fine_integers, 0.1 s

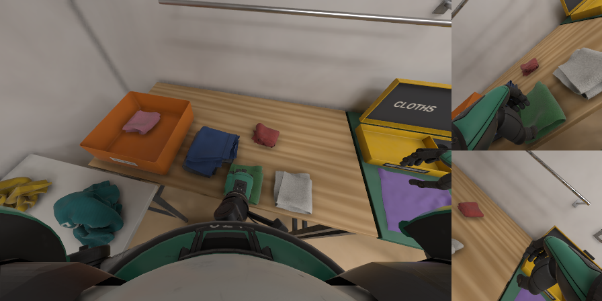R 265 -506 198, 25 0 -97, 97 -1 25, 35, tips 15 22 124, 21 72 126, 4 72 125, -12 72 122, -28 74 109. L 260 -59 69, 17 -4 -99, -95 26 -17, 44, tips 15 -18 125, 21 -77 126, 4 -77 125, -12 -78 122, -28 -80 109. Base. Head 0 54. Camera 92 0 573, 54 0 -84, 0 -100 0
26512,-50567,19822,20920,20811,2712,3486,1498,2178,12422,2074,7166,12568,402,7162,12507,-1221,7203,12192,-2755,7437,10896,26015,-5949,6917,-18377,24027,-1977,4412,1525,-1807,12463,2064,-7696,12560,400,-7743,12525,-1200,-7792,12167,-2782,-7983,10940,0,0,0,-7,9479

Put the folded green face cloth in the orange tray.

26511,-50563,19824,20908,20845,2727,3509,1498,2149,12410,2077,7162,12570,403,7222,12489,-1219,7219,12195,-2814,7375,10940,26030,-5977,6293,-18264,24082,-2167,4535,1518,-1654,12459,2067,-7624,12558,396,-7751,12528,-1203,-7760,12164,-2782,-7947,10940,-3,-8,0,-7,9474
